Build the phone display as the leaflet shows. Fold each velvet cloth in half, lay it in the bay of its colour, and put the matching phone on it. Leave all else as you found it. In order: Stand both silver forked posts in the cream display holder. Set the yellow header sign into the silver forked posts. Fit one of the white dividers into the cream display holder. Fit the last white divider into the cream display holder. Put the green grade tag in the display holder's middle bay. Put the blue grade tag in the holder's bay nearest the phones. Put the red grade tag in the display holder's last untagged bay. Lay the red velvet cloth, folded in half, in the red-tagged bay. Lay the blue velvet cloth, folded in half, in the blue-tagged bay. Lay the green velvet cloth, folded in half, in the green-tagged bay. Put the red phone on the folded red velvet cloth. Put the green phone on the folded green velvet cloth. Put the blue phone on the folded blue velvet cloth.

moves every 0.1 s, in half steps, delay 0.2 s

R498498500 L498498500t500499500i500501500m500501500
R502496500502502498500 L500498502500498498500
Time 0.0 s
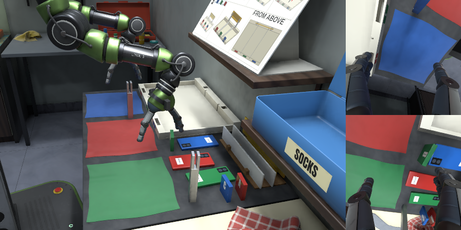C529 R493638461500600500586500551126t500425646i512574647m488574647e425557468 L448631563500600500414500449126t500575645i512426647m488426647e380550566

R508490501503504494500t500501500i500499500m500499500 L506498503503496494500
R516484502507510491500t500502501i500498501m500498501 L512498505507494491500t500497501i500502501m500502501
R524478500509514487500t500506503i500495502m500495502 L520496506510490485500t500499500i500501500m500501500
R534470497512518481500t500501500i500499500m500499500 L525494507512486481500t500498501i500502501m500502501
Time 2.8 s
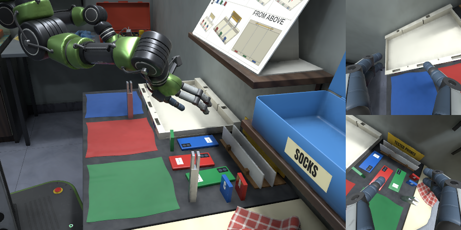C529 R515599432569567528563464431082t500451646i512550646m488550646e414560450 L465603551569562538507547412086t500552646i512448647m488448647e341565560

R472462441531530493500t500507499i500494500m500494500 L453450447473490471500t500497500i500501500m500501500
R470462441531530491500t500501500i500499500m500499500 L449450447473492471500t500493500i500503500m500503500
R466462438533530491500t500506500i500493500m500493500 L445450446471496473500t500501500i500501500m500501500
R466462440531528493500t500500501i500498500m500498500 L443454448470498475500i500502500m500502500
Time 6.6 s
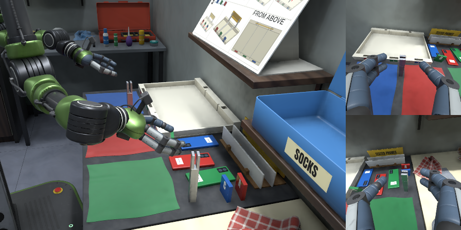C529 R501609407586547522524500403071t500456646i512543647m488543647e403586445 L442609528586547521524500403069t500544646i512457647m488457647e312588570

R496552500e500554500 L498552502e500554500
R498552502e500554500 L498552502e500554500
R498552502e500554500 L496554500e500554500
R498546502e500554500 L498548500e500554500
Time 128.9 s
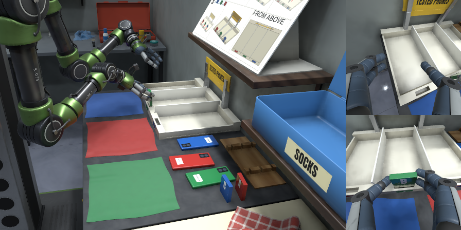C529 R476643550580558516523496403050t500466645i512534647m488534647e401628447 L483627608576563487486496401075t500547646i512454647m488454647e391625572

R498510498
R498510498
R498508498
R498506498
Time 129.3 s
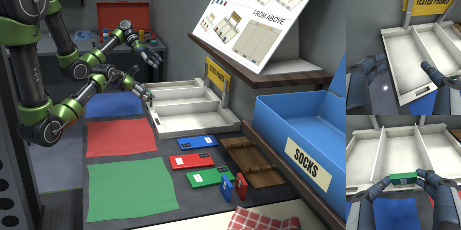C529 R476644550580558517523496403050t500466645i512534647m488534647e401628446 L483627608576563487486496401075t500547646i512454647m488454647e391625572

hold
hold
hold
R500504498
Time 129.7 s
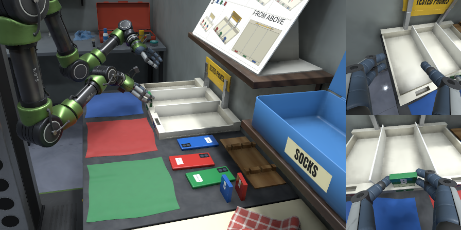C529 R476646550580558517523497403050t500466645i512534647m488534647e400628446 L483627608576563487486496401075t500547646i512454647m488454647e391625572

R500508498
R498514498
R498516498
R498516498
R498514498
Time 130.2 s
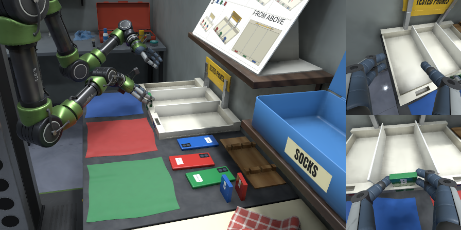C529 R476647550580558517523496403050t500466645i512534647m488534647e400628446 L483627608576563487486496401075t500547646i512454647m488454647e391625572

R498512498
R498510498
R498508498
R498510498
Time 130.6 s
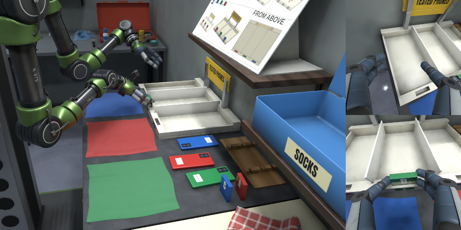C529 R476650550580558517523497403050t500467645i512534647m488534647e400628445 L483627608576563487486496401075t500547646i512454647m488454647e391625572

hold
hold
hold
R498504498
R498500498t500506499i500492498m500493498
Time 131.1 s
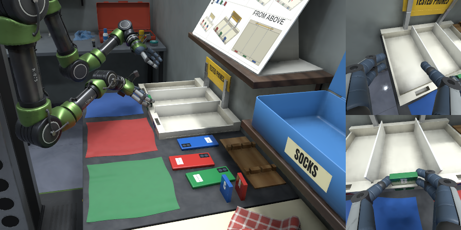C529 R476650550580557517523497403050t500467645i512534647m488534647e400628445 L483627608576563487486496401075t500547646i512454647m488454647e391625572

Rt500502500i500497500m500498500
R500500498t500499500i500501500m500501500
Rt500498500i500502500m500502500
Rt500497500i500503500m500503500
Rt500496500i500504500m500504500
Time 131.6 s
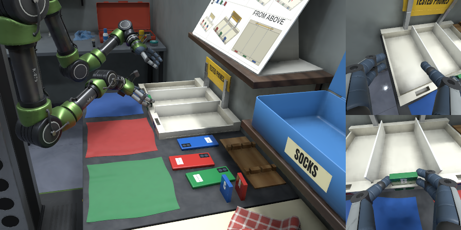C529 R476650550580558517523497403053t500465645i512536647m488535647e400628445 L483627608576563487486496401075t500547646i512454647m488454647e391625572

Rt500493500i500506500m500506500
hold
hold
hold
hold
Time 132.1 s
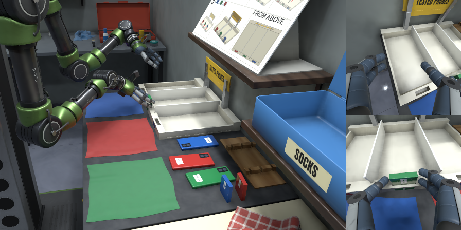C529 R476650550580558517523496403065t500459645i512541647m488541647e400628445 L483627608576563487486496401075t500547646i512454647m488454647e391625572

hold
R494484497t500498501m500501500
R490468495t500496501i500503500m500503500
R487446491t500497500
R490432481
R503436448
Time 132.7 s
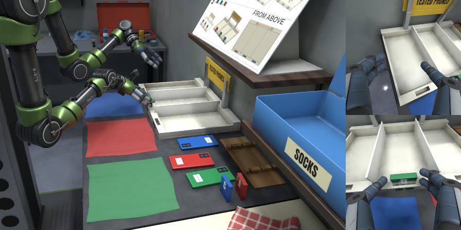C529 R476648549580558517523497403070t500456646i512543647m488543647e400628445 L483627608576563487486496401075t500547646i512454647m488454647e391625572

R520450416
R535468389502500500500
R544480378
R547486374
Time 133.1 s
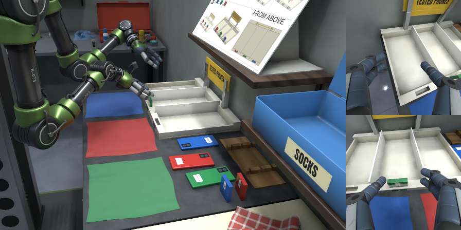C529 R476638543580558517523497403073t500454645i512545647m488544647e398628442 L483627608576563487486496401075t500547646i512454647m488454647e391625572

R547488374502500498500
R547488374
R547490374
R547490372502500500500
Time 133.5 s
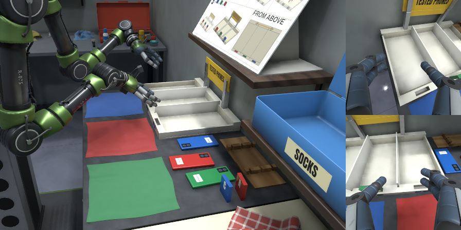C529 R484635522579558518524498403073t500454645i512545647m488544647e389626433 L483627608576563487486496401075t500547646i512454647m488454647e391625572

R547488374
R549488374
R549488374
R551492374
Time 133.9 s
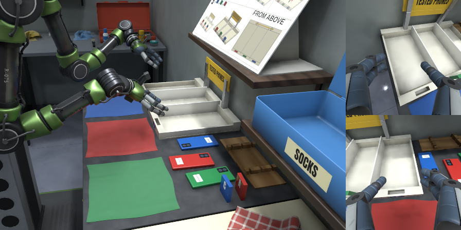C529 R492634501579558520525499403073t500454645i512545647m488544647e378625435 L483627608576563487486496401075t500547646i512454647m488454647e391625572

R552496377502502500500
R558500377
R562504380500500500500
R566508380
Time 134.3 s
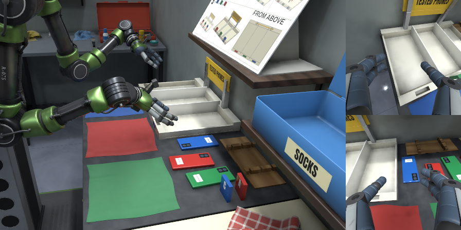C529 R500632481579558520525500403073t500454645i512545647m488544647e378625444 L483627608576563487486496401075t500547646i512454647m488454647e391625572

R566508382
R566508382
R566508382
R564508382498500500500
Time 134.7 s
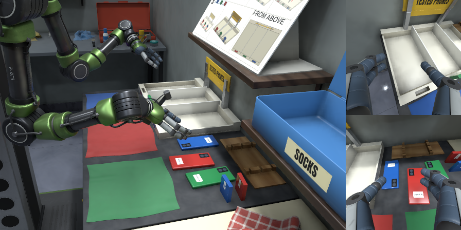C529 R511634461579558521525501403073t500454645i512545647m488544647e390628449 L483627608576563487486496401075t500547646i512454647m488454647e391625572

R566508382
R564508382500500500500
R564508384500500500500
R561510394
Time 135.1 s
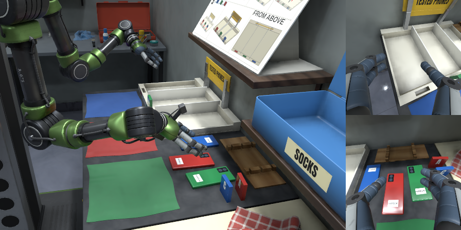C529 R522635441579557521526500403073t500454645i512545647m488544647e406628444 L483627608576563487486496401075t500547646i512454647m488454647e391625572

R555514407
R548522424
R540526442
R532524459
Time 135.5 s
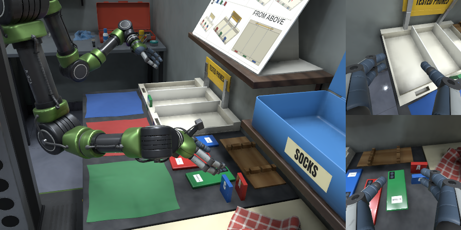C529 R532637423579557522526501404073t500454645i512545647m488544647e420626436 L483627608576563487486496401075t500547646i512454647m488454647e391625572

R523520470
R514512481
hold
hold
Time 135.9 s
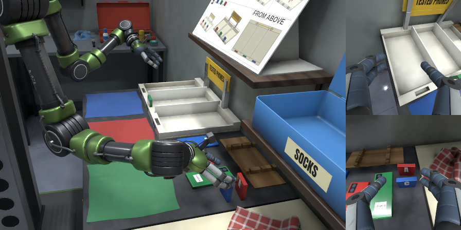C529 R538641415579557522526500403073t500454645i512545647m488544647e426623431 L483627608576563487486496401075t500547646i512454647m488454647e391625572

hold
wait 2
R498498502
R498498504
hold
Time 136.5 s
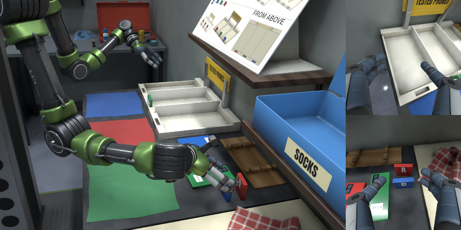C529 R539642414579558521526500403073t500454645i512545647m488544647e427623430 L483627608576563487486496401075t500547646i512454647m488454647e391625572

hold
hold
R500504500
R502508502
R504516502
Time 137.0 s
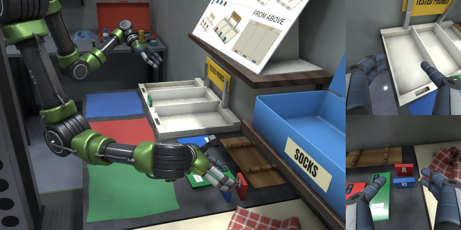C529 R539642414579558521526500403073t500454645i512545647m488544647e427623430 L483627608576563487486496401075t500547646i512454647m488454647e391625572

R504522502500502500500t500501500
R504526502t500505500i500497500m500497500
R502526502t500502500i500498500m500498500
R500524502t500503500i500498500m500497500
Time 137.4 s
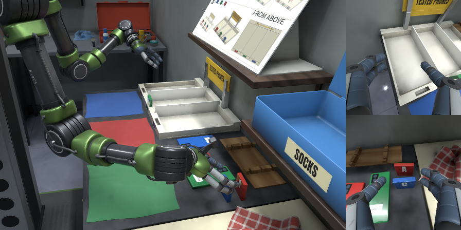C529 R540645415579558521526500403073t500454645i512545647m488544647e427623430 L483627608576563487486496401075t500547646i512454647m488454647e391625572

R500522500t500500501m500499500
R500516500t500500501
R500512500t500499500
hold
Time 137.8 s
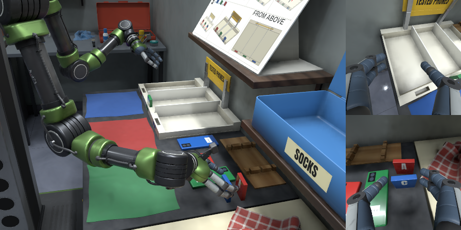C529 R540649415579558521525500403068t500457646i512543647m488542647e427623431 L483627608576563487486496401075t500547646i512454647m488454647e391625572

R498502500
hold
hold
hold
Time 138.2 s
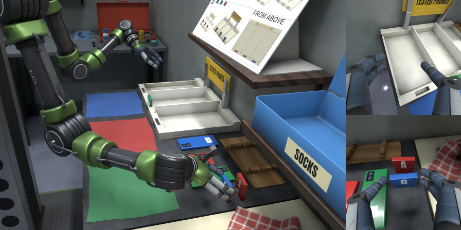C529 R541651415579558521525500403069t500456646i512543647m488542647e427623431 L483627608576563487486496401075t500547646i512454647m488454647e391625572

R496498498t500502500i500497500m500498500
R496498496t500504500
Rt500503500m500497500
Rt500505500i500495500m500495500
Rt500505500m500495500
Rt500505500i500495500m500495500
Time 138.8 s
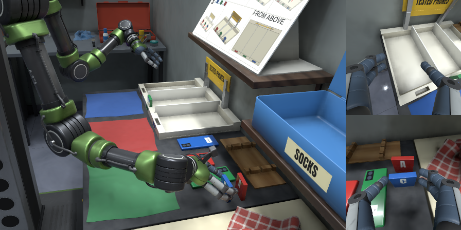C529 R540651414579558521525500403063t500460646i512540647m488540647e427623430 L483627608576563487486496401075t500547646i512454647m488454647e391625572

R498498500t500505500i500495500m500495500
Rt500505500i500495500m500495500
Rt500501500i500495500m500499500
Rt500503499i500498499m500498499
Rt500507499i500495499m500495499
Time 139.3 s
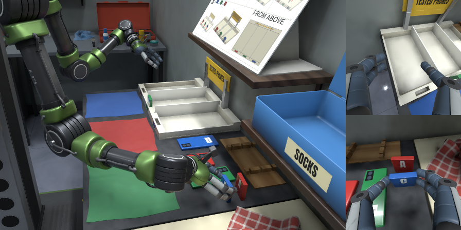C529 R540651414579558521525500403052t500465646i512534647m488534647e427623430 L483627608576563487486496401075t500547646i512454647m488454647e391625572

Rt500512497i500493498m500492498
Rt500511498
Ri500492499m500491499
Ri500491499
hold
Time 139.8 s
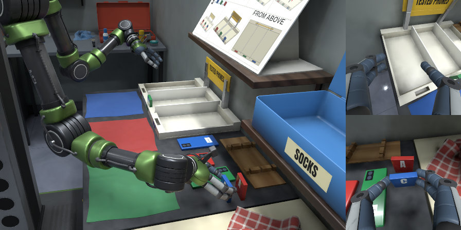C529 R540651414579558521525500403050t500467645i512534647m488534646e427623430 L483627608576563487486496401075t500547646i512454647m488454647e391625572

hold
R496484500
R494468499
R490448501
R483436508
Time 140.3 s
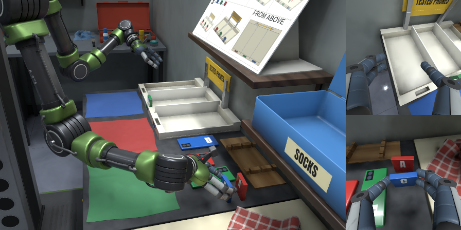C529 R540651414579558521525500403050t500467645i512534647m488534647e427623430 L483627608576563487486496401075t500547646i512454647m488454647e391625572

R466442535
R447456563498502500500
R433472588
R428478597
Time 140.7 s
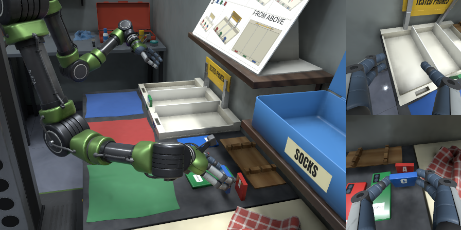C529 R538642416579558520525500403050t500467645i512534647m488534647e425624431 L483627608576563487486496401075t500547646i512454647m488454647e391625572

R428484601500502500500
R428486601
R430490602500500500500
R433492604
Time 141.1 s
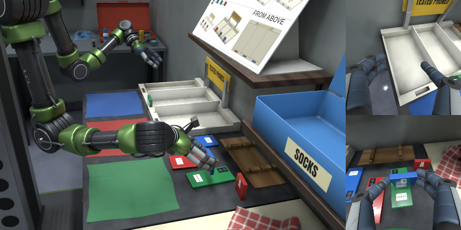C529 R527638431579558519523499403050t500467645i512534647m488534647e412627441 L483627608576563487486496401075t500547646i512454647m488454647e391625572

R437494606500500500500
R439494608
R439496608
R439496608
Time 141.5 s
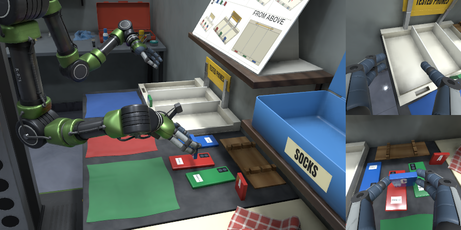C529 R516636449579559518523499403050t500467645i512534647m488534647e398628447 L483627608576563487486496401075t500547646i512454647m488454647e391625572

R439496608
R439496608
R439496608
R439496608
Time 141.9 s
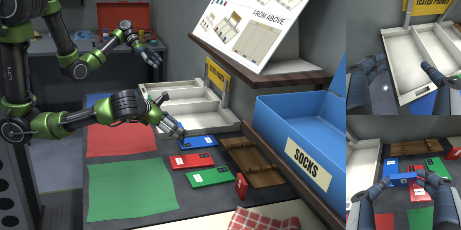C529 R506636467579559517522499403050t500467645i512534647m488534647e384627448 L483627608576563487486496401075t500547646i512454647m488454647e391625572

R439496608
R441496607
R446500601
R454504596
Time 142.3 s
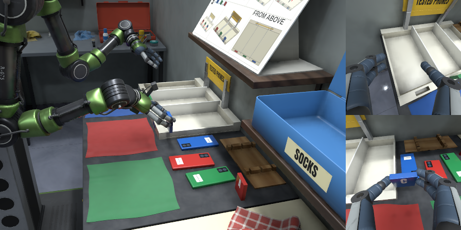C529 R497636486579559517522498403050t500467645i512534647m488534647e375624441 L483627608576563487486496401075t500547646i512454647m488454647e391625572

R461510585
R470514575
R478520558
R484526543
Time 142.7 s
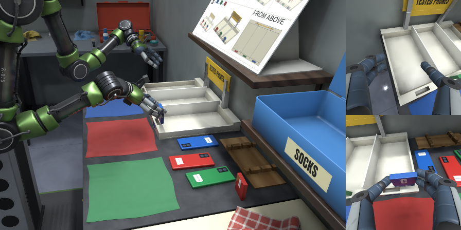C529 R489636502579559517522498403050t500467645i512534647m488534647e377624432 L483627608576563487486496401075t500547646i512454647m488454647e391625572

R489528525
R493526513
R498518504
R498510500
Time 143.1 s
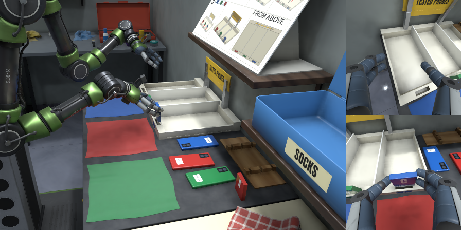C529 R486640510579559518523499403050t500467645i512534647m488534647e381625430 L483627608576563487486496401075t500547646i512454647m488454647e391625572

hold
hold
hold
hold
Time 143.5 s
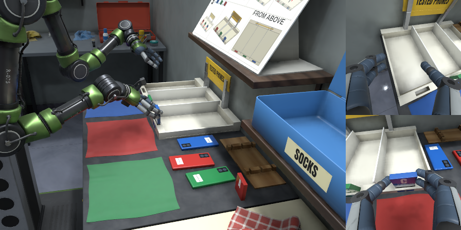C529 R486643511579559518523499403050t500467645i512534647m488534647e381624430 L483627608576563487486496401075t500547646i512454647m488454647e391625572

hold
R498498498
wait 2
R498500496
R498502496500498500500
R500506496
R500508498
R498510498
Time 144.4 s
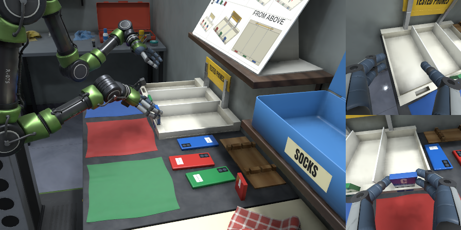C529 R486643511579559518523499403050t500467645i512534647m488534647e380624430 L483627608576563487486496401075t500547646i512454647m488454647e391625572

R498508500
R498506500
hold
hold
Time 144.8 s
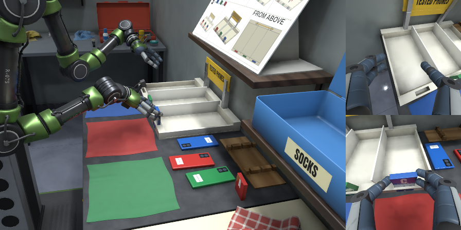C529 R486645511579559519524499403050t500467645i512534647m488534647e380624430 L483627608576563487486496401075t500547646i512454647m488454647e391625572

R498500498
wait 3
R498504500
R498508500
R498512500
R498514498
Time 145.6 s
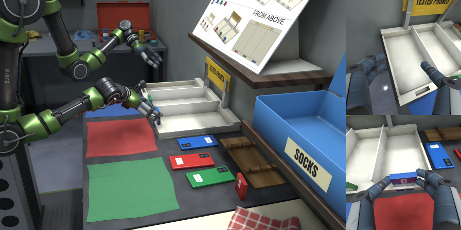C529 R486645511579559519524499403050t500467645i512534647m488534647e380624430 L483627608576563487486496401075t500547646i512454647m488454647e391625572

R500514498
R500514498
R498514498
R498510500
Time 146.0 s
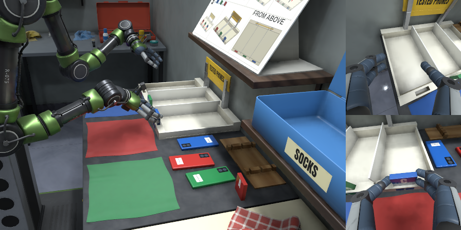C529 R486648511579559519524499403050t500467645i512534647m488534647e380624429 L483627608576563487486496401075t500547646i512454647m488454647e391625572

R498508500
R498506500
hold
hold
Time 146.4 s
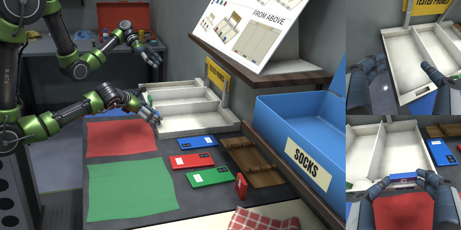C529 R486650511579559519524499403050t500467645i512534647m488534647e379624429 L483627608576563487486496401075t500547646i512454647m488454647e391625572

hold
R498502498
R498500498t500507499i500493499m500493499
R498498498t500502500i500498500m500498500
Rt500499500i500501500m500501500
Rt500498500i500502500m500502500
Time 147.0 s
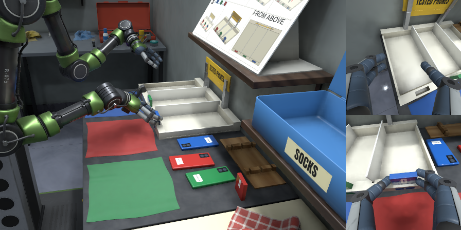C529 R486650511579558519524499403050t500467645i512534647m488534647e379624429 L483627608576563487486496401075t500547646i512454647m488454647e391625572

Rt500497500i500503500m500503500
Rt500496500i500504500m500504500
Rt500493500i500506500m500506500
hold
hold
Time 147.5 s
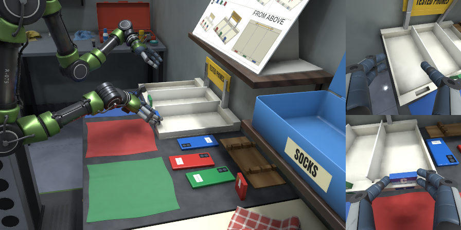C529 R486650511579559519524499403057t500463645i512537647m488537647e379624429 L483627608576563487486496401075t500547646i512454647m488454647e391625572

hold
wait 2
R496486498t500499501i500501500m500501500
R494470497t500497501i500503500m500503500
R492448495t500497500
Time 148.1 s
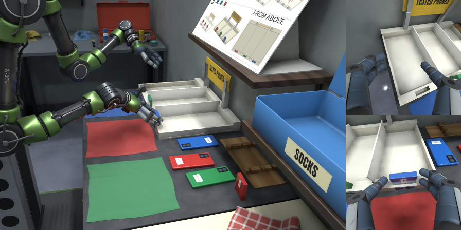C529 R486650511579559519524499403067t500457645i512542647m488541647e379624429 L483627608576563487486496401075t500547646i512454647m488454647e391625572

R495434487m500503500
R514436459500502500500
R537450429
R556470405
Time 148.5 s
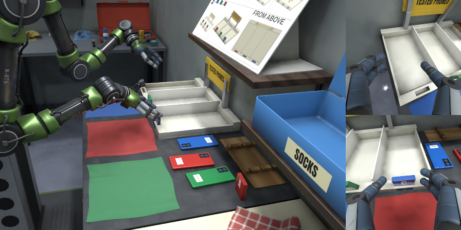C529 R485643510579559519524499403072t500454646i512544647m488544647e379624429 L483627608576563487486496401075t500547646i512454647m488454647e391625572

R565482394502502498500
R567488390
R567490390
R567492390500504498500
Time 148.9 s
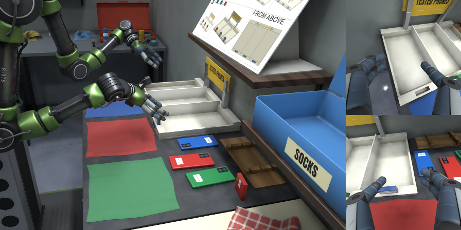C529 R493636497579559518523499403073t500454646i512544647m488545647e376624436 L483627608576563487486496401075t500547646i512454647m488454647e391625572

R569490388
R569492388
R569492388500504500500
R571496391
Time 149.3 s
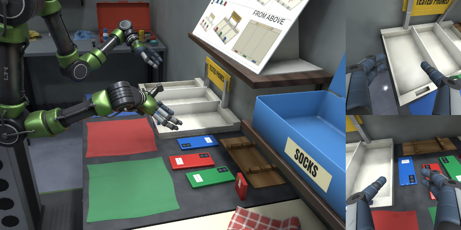C529 R504635479580558518522500402073t500454646i512544647m488545647e381626445 L483627608576563487486496401075t500547646i512454647m488454647e391625572

R575498393500504500500
R577502395500504500500
R579504397500506500500
R579504397
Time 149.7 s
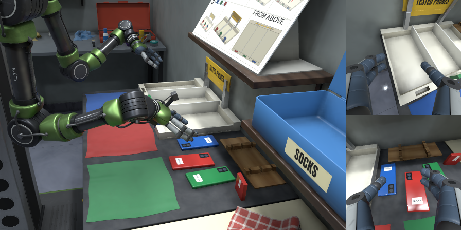C529 R517634460580558517521500402073t500454646i512544647m488545647e395628448 L483627608576563487486496401075t500547646i512454647m488454647e391625572

R579504397498506500500
R579504397498506500500
R578504399498506500500
R574506403500506500500
